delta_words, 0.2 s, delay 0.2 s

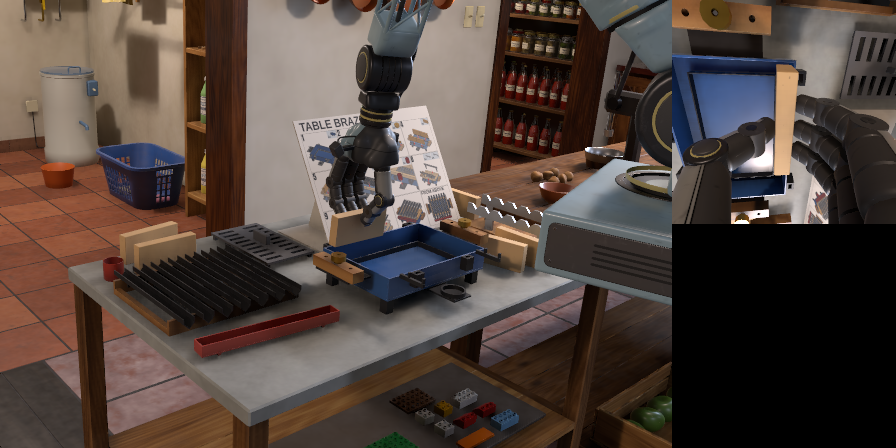R 72 456 1385, -8 99 8, -65 -12 75, 15, tips 0 -20 175, 30 18 178, 0 18 178, -30 18 178. Base. Camera 599, 2 33 94, 100 -5 0

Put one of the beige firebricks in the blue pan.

R left 2 down 16 away 1 close 14t500515494i500491497m500491497r500492497 B500500500
